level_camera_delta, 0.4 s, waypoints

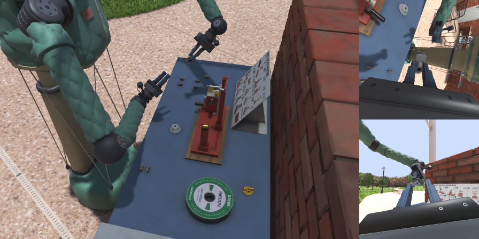R -71 891 1245, 69 -50 52, 49 -21 -85, 34. L 71 857 1375, -67 64 -37, -70 -71 4, 17. Base. Camera 1131, 0 70 72, 100 0 0

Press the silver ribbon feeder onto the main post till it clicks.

R501501501500500500500 L454468442500475522483 B500500500
